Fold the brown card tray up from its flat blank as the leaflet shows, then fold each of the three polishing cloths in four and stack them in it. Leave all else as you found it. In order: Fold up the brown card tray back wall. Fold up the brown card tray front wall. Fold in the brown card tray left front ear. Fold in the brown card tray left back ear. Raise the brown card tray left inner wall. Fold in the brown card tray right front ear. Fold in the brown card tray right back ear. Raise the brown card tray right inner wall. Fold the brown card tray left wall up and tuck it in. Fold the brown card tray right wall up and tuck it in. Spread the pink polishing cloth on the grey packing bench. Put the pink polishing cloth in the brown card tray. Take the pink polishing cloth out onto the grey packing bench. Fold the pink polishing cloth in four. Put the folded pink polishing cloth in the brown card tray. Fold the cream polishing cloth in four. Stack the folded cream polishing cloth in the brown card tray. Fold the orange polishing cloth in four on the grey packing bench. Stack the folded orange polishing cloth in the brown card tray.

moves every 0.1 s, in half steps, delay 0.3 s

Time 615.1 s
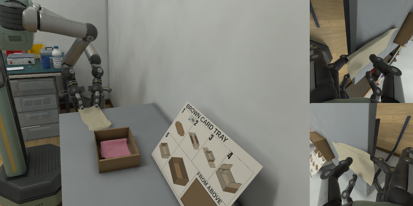C527 R402663535545572447470568567037t500471645i523599632m500526647r477601631e412555559 L422664544510572431530432433035t500528645i523401633m500476646r477399631e372567640

R497504503t500506500m500495500 L497502503m500505500
Rt500505500m500495500 L497504503t500496500
R496500501t500503500m500499500 Lt500496500m500502500
Rt500504499i500503497m500494498r500501499 Li500497497m500504499r500498498
Rt500502500i500504497m500499500r500502498 Lt500499500i500496496m500500501
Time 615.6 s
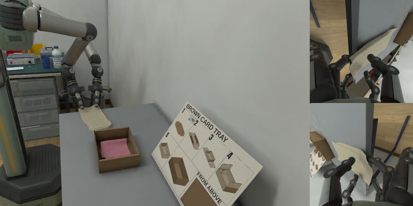C527 R402663536545572447470568567025t500477645i523599632m500520647r477601631e411555560 L422664545510572431530432433024t500523645i523401633m500481646r477400631e372567640

Rt500502499m500497499 Lm500501500
Rt500505498i500502498m500493498r500500499 Lt500496499i500497497m500506498r500498498
Rt500501500i500502498m500501500r500503497 Lt500499500i500496496m500499500r500496496
hold
Rr500504496 Li500493494r500496496
